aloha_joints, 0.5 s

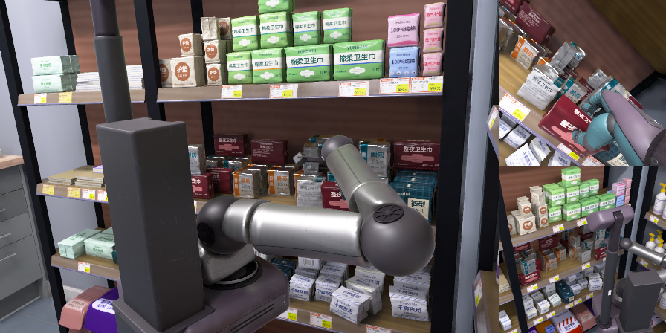R joints 83 81 109 129 -100 45 32, 490 10 978, 36 15 -92, 82 42 38, 29, tips 15 22 125, 21 67 126, 4 66 125, -13 63 122, -28 63 110. Torso joints 606. Base. Camera -391 -607 1330, 64 73 -25, 74 -67 -7
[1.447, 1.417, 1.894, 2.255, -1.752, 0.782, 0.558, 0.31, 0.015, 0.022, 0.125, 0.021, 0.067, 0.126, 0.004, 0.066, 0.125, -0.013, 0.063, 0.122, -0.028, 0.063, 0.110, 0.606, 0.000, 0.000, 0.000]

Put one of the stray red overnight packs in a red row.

[1.312, 1.414, 1.828, 2.104, -1.736, 0.772, 0.509, 0.15, 0.015, 0.027, 0.124, 0.021, 0.065, 0.125, 0.004, 0.066, 0.125, -0.013, 0.061, 0.121, -0.028, 0.063, 0.110, 0.608, 0.000, 0.000, 0.000]
